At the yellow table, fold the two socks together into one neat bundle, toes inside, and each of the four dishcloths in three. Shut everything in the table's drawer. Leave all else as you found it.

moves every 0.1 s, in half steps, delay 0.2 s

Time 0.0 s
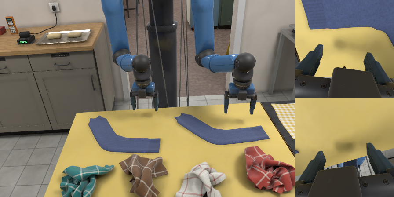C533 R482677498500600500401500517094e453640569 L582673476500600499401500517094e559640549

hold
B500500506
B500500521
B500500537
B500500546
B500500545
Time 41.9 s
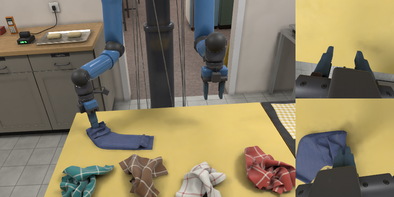C533 R426681476512597481444522580004e447626562 L554652475500600491400500502050e558625553

R516464492484488514500
R516466490486488514500
R518470490488486514500
R520470486490486516500
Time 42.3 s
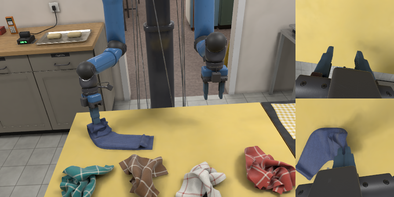C533 R429673474503595470435525571004e449626569 L554652475500600491400500502050e558625553

R522472486492488516500
R524474486496488518500
R526476486498488520500
R528476484500488522500
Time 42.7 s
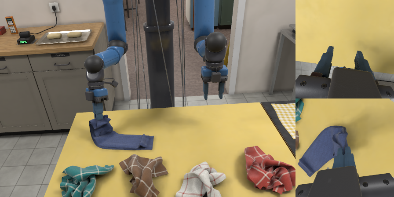C533 R433667472496593464426522564004e450627570 L554652475500600491400500502050e558625553

R528476482502488522500
R528478482506488522500
R524486486506492520500
R516490490504494514500
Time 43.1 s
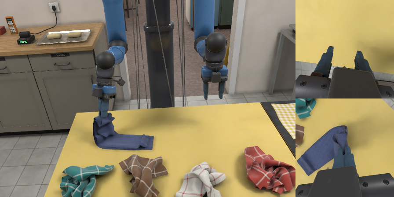C533 R440661467483591463417507556004e451626566 L554652475500600491400500502050e558625553

R508494496
hold
hold
R500500500500500502500
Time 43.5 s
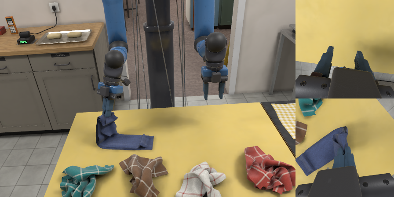C533 R443660466476591465415498553004e451626564 L554652475500600491400500502050e558625553

hold
hold
hold
hold
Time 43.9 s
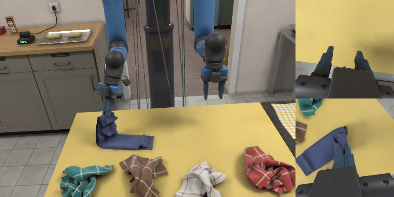C533 R443660466476591465415498553004e451626563 L554652475500600491400500502050e558625553

R504502496504496504500
R512506492508494508500
R518510488514490512500
R522514484516488514500
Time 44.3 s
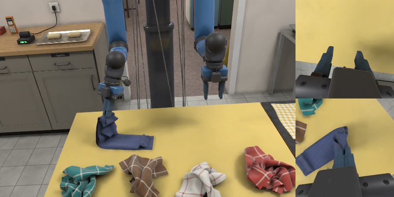C533 R444660465474591466414495551004e452626563 L554652475500600491400500502050e558625553

R524514484518488516500
R522516486518488516500
R520516486518488516500
R520518486520488516500
